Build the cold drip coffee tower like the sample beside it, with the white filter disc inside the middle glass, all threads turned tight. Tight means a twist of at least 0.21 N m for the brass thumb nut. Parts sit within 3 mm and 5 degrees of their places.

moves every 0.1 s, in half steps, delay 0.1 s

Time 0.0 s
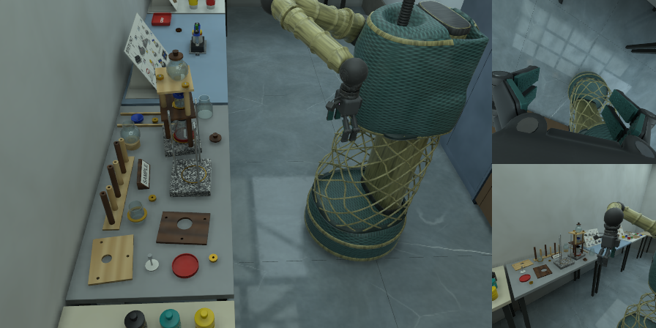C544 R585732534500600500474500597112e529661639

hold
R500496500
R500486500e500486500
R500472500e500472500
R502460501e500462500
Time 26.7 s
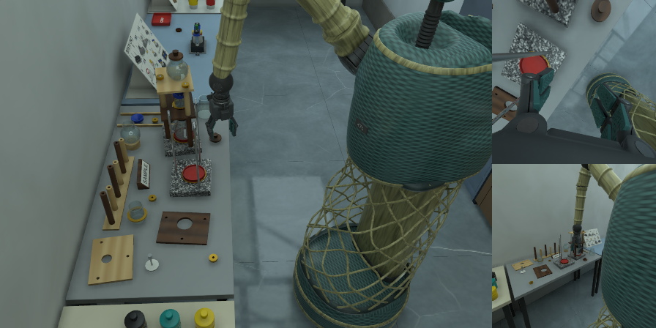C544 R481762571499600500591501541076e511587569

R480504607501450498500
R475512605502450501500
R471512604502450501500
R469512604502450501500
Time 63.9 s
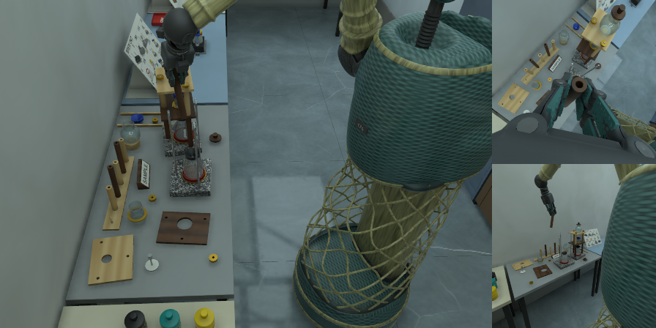C544 R446670527486586549595497532019e557567530

R460496567522544503500e448542453
R457514565521542501500
R458538562521542501500
R462554555520540498500
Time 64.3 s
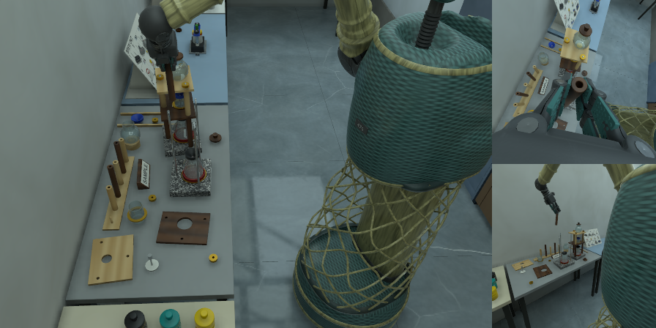C544 R439671540501578562600497503019e544577521

R475562536518534498500
R488560517513526498500e440552477
R498536506506514500500
R502510501502504501500
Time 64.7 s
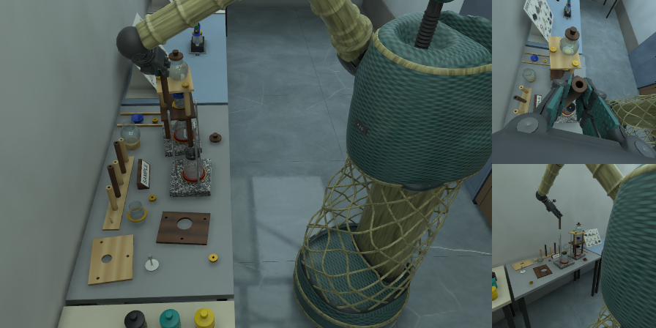C544 R434684547518571569598496479019e531588516

hold
hold
R497518501
R496536505
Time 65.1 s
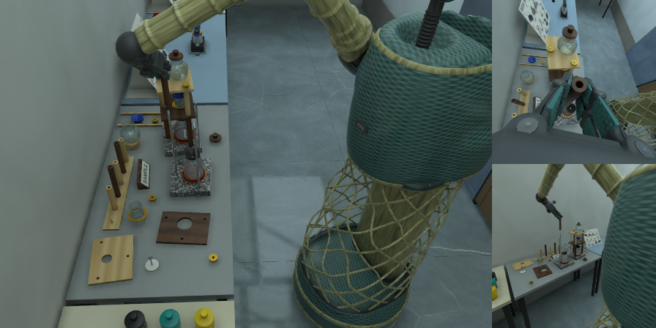C544 R434684547517571569598497479019e530589516

R498538506
R501530503
R502526501
R500524500
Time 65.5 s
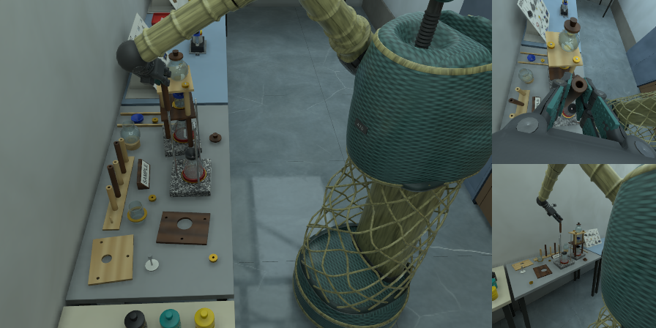C544 R434693548518571569598496479019e528592515

R500526500
R500526500
R500516500
hold
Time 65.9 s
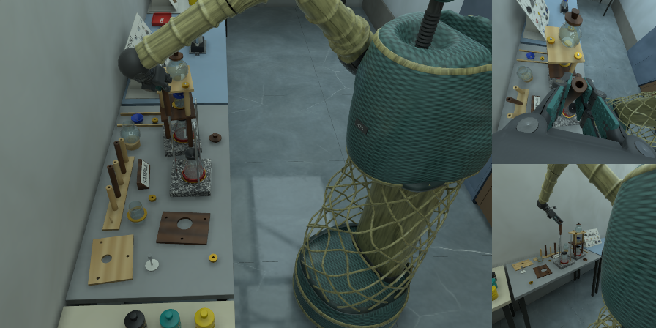C544 R433698548518571568598496479019e526594514

hold
hold
hold
R505520498503500503500e498508495
R508540494507500504500e488512498
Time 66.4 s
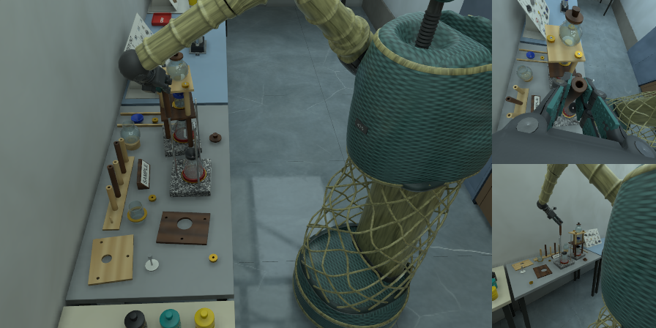C544 R434699547517571569598497479019e526594514

R506554494507500504500e478514507
R501558496e473520505
R500576500e468534493
R501592498e465546486
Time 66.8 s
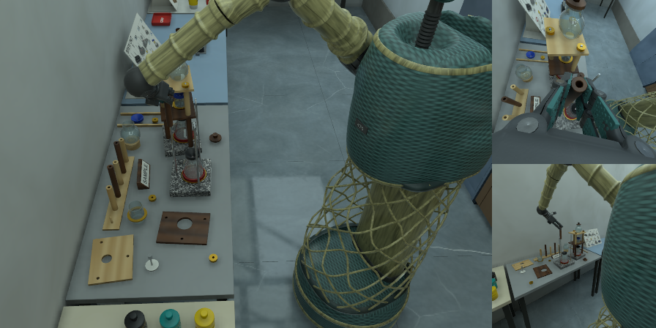C544 R434713547516569571598500478019e520599513

R503600499e463554483
R500602500e463556483
R500600500e463558485
R502600501e462560487
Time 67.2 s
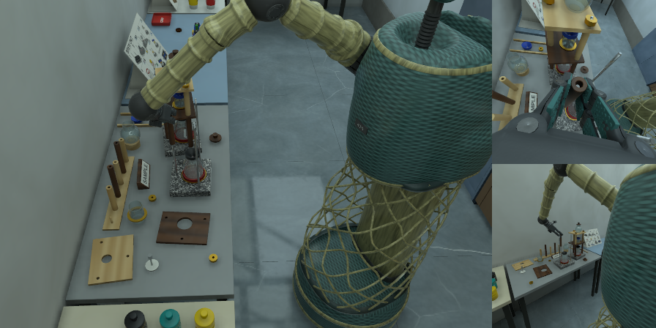C544 R434735547516568571598499478019e512612510

R503602499e464564488
R501600498e466564488
R500600500e466568488
R500594500e469566492
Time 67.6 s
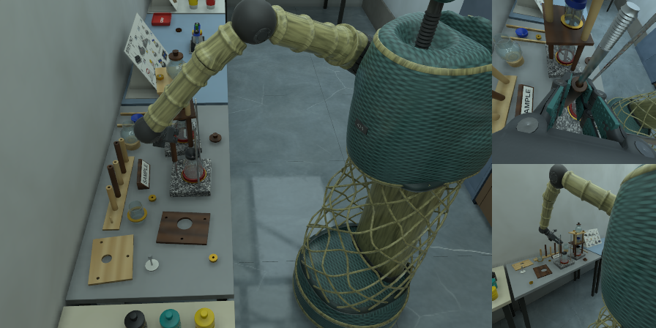C544 R434757547516568571598500478019e504626507

R502578501
R500556500
R500534500
R503520499
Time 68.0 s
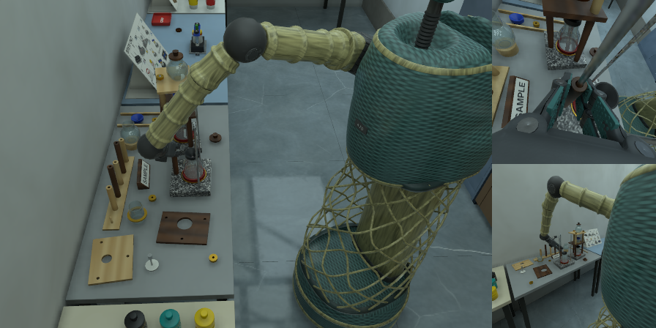C544 R434771547516569571598500478019e500637506

R501508498
hold
hold
R500500500500500500500
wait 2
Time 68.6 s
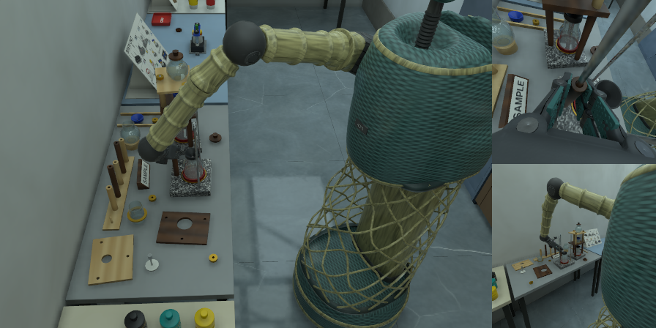C544 R434772547516568571598500479019e500637505

hold
R500500500500500500518
hold
hold
hold
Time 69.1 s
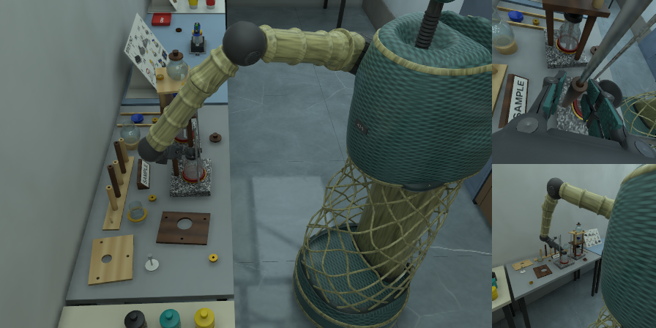C544 R434772547516568571598500479037e500638505

hold
hold
R496478482
R493458464498500499500
R491446452
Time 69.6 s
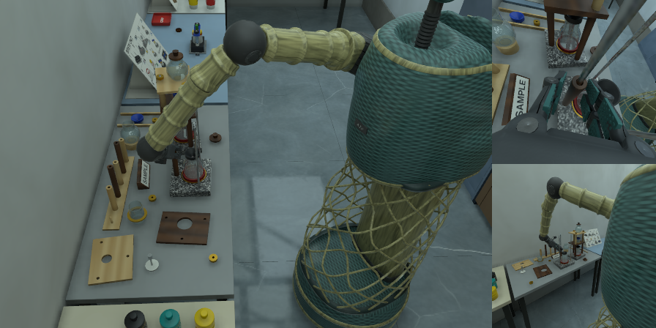C544 R433766542516569571598499479037e501635504

R489446452
R481446451
R466448457500498500506e505484504
R444460472497494501500
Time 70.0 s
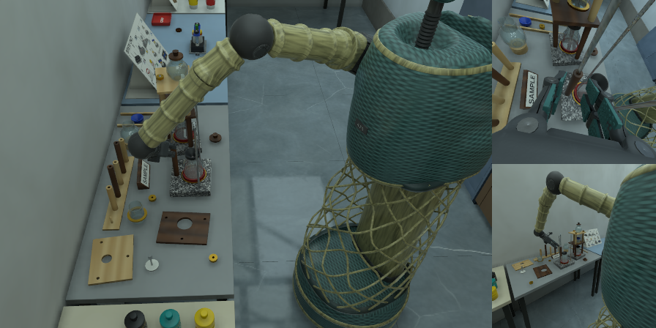C544 R429756532515569571598499479039e504631503

R421474490496492501500
R402486502493490502500
R394494508493488502500
R397506511491486501500e453548545
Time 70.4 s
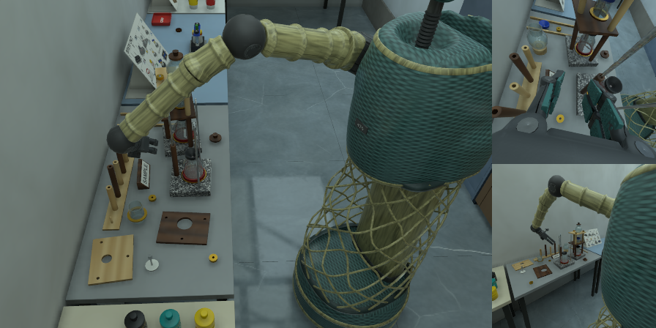C544 R409752532510572568599499486043e497636510

R399518512491484501500e452556547
R404538516492484504500e454568541
R413556519492484504500
R428568524493486502500
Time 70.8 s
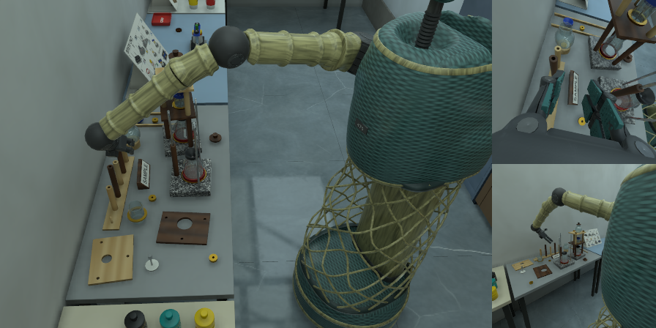C544 R388759535502576565600499497043e487651519

R443568529493488502500
R464556538493490502500
R482538540495492502500
R495518526497494501500
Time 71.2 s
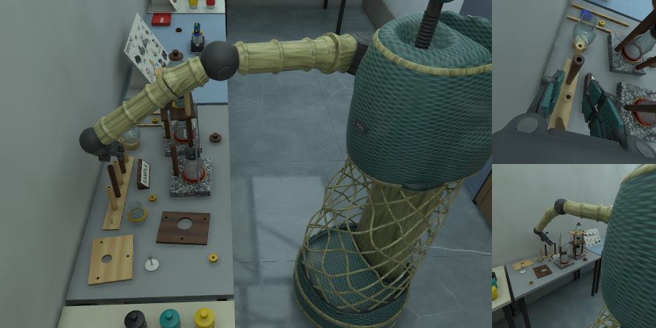C544 R379771543498579561600500504043e482662526

R500506506
R501498498
hold
R501500503
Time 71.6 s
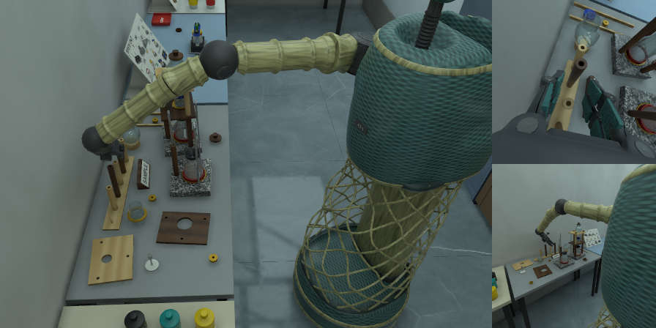C544 R379771544497579561600500505043e482662526

R499508515
R499514529502500501500
R498516537
R499516540
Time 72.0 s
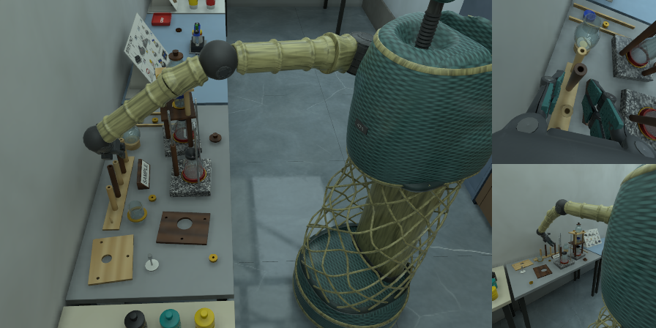C544 R379774549497579562600500505043e481663528

R500514538
R499512534
R499508523
R500506513
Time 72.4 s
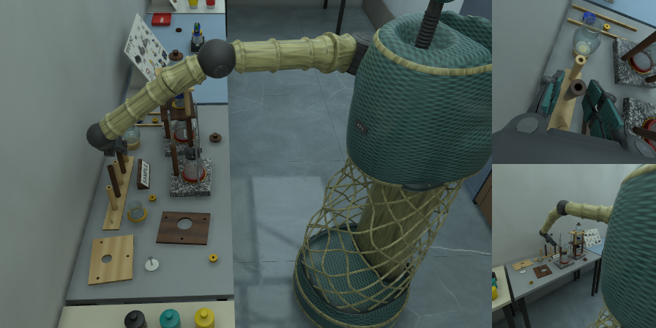C544 R379777556497579562600500505043e480664531

R501502504
hold
R500498500499500502465
hold
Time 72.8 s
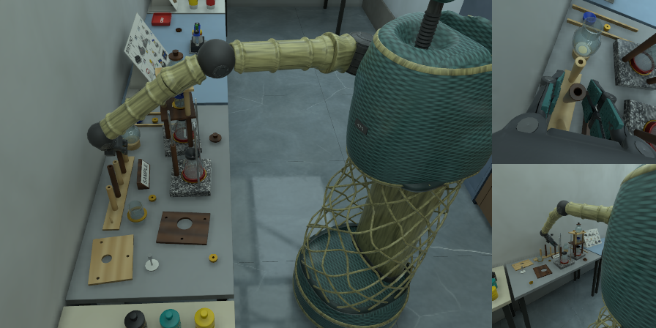C544 R378777557496579561600501505034e479664531

hold
hold
hold
hold
R502484501
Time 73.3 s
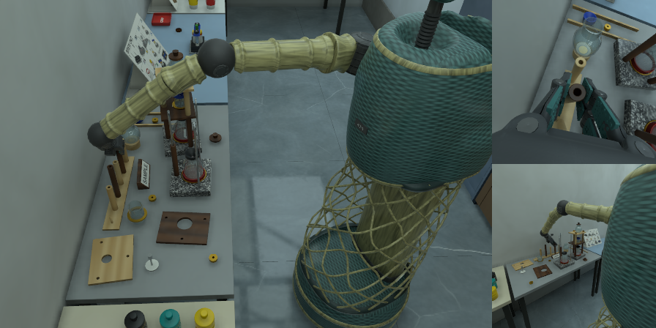C544 R378777557496579561600501505021e479663531

R502466501
R501446498e503458510
R503432499e507450504
R511418498e514434496
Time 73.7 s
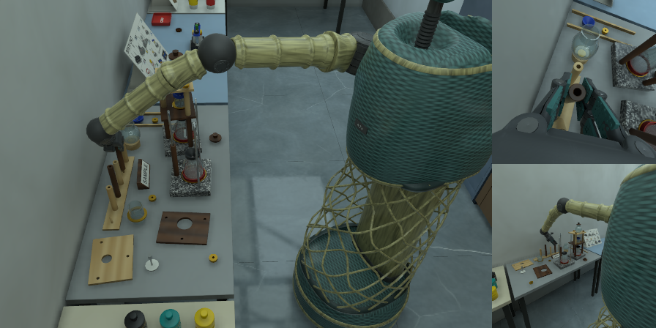C544 R379769557496579561600501505021e481655532

R520406496e523418493
R529396495501504498500e528412497
R537392498501510498500e530414500
R541396503501520498500e528424503
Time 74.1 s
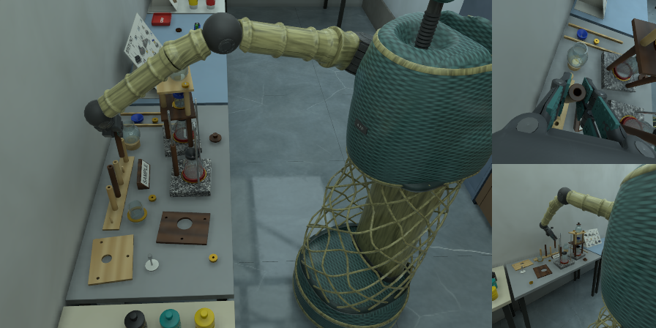C544 R383749556497579561600501504021e487636531

R544396509501532498500e525436508
R548400514501540498500e521446513
R551400517501544498500e519448517
R556402521501546498500e520448522
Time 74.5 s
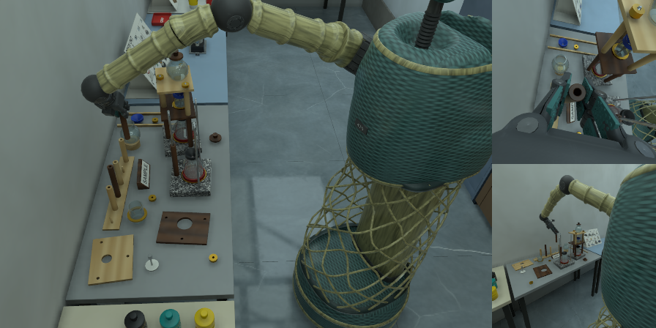C544 R393727558512579560598501480021e492622534

R558404522499548497500
R562408517499550496500
R566410512499550496500
R570414505501550496500
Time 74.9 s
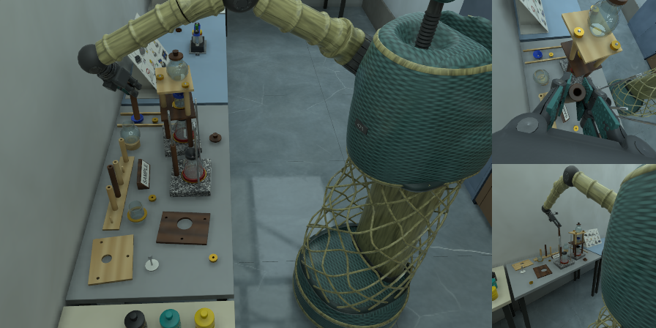C544 R406707562532579552585499448021e498610538

R577416499501552498500
R581422498499552497500e539440522
R587428500499550497500e544436526
R590434508499550497500
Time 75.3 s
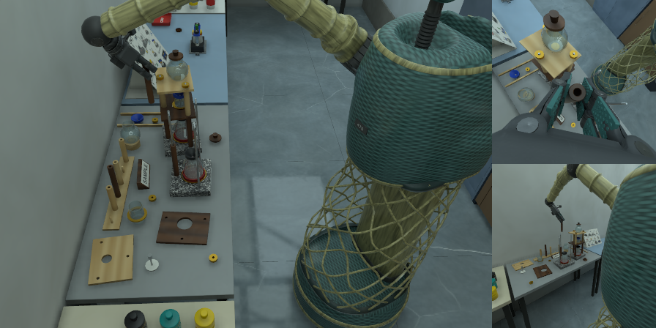C544 R422689563549579536561499420021e507597542

R594440511499550497500
R599446513499548497500
R600458515499544497500e564450480
R592480515499538497500e555464470
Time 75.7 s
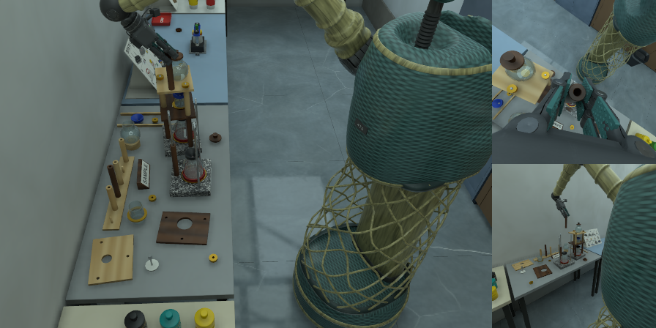C544 R443677565559579516529497404021e521583542

R575506511501530498500e538484464
R548534508501524498500e510508457
R522548503500520500500e491518470
R508536501500512500500
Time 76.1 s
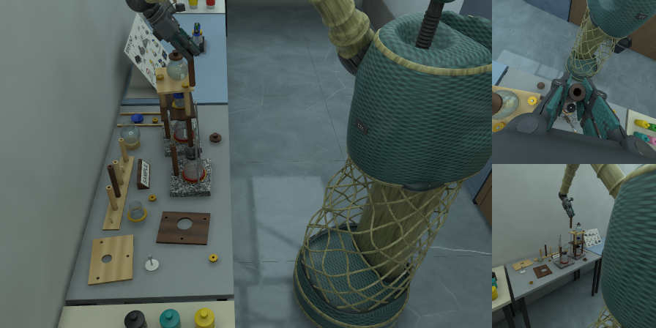C544 R457680568561579502508497400021e525583535

hold
R502500501500500500500
hold
R501502498
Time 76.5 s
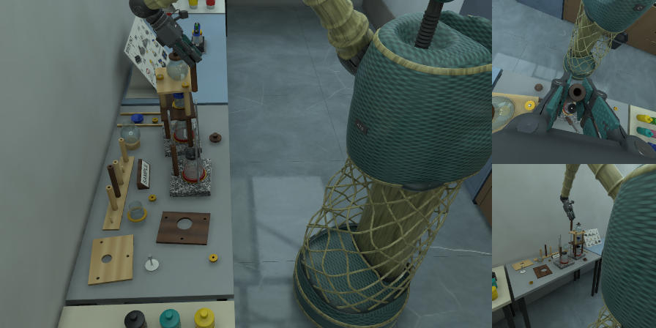C544 R458684568562579500505496400021e524584535

R501518498
R503534499
R503538499
R500532500
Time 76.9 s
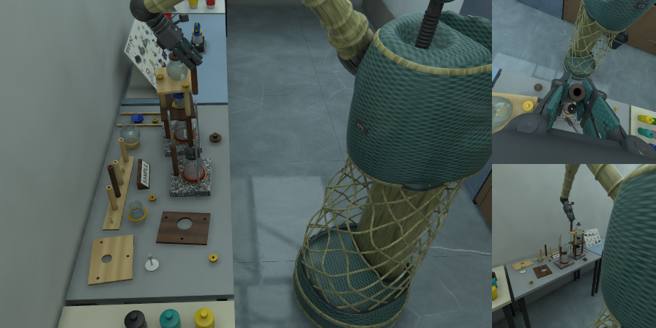C544 R458689568562579500505497400021e522586534

R499528502
R501526503
R502526501
R500526500e489518482
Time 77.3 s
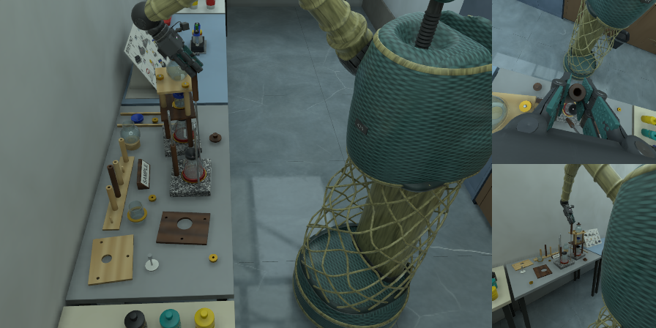C544 R458695568562579500505496400021e520588534

R500516500e492516480
hold
hold
hold
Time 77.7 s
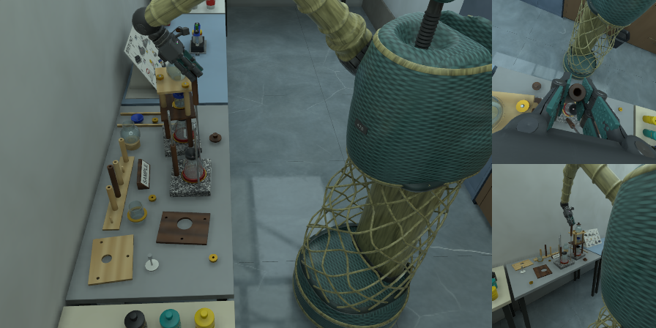C544 R458698568562579500505496400021e519590532

R502520494504500499500
R502540488508500501500
R501552490508500501500
R500556494
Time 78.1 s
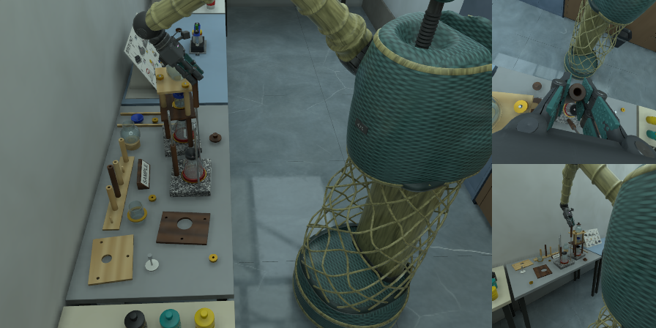C544 R458704567562579503505500400021e517594528

R501572498502500501500
R500592500
R500602500
R501602498e456548504
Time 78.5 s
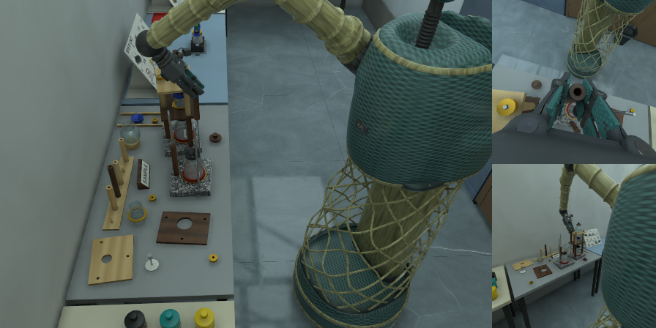C544 R458724566562578504505501400021e509603526

R503602499
R501600498
R501602498
R501602498
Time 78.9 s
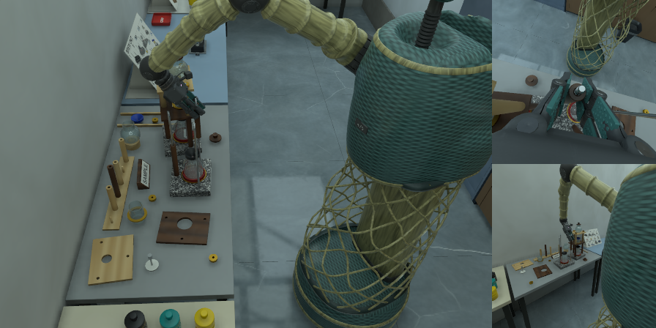C544 R458743566562578504505501400021e499616527

R501602498
R501596498
R501578498
R501558498
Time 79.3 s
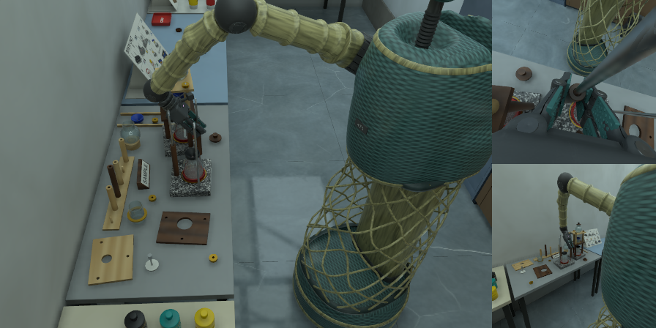C544 R458765566562578504505501400021e491629527

R503536499
R501518498
R501506498
hold
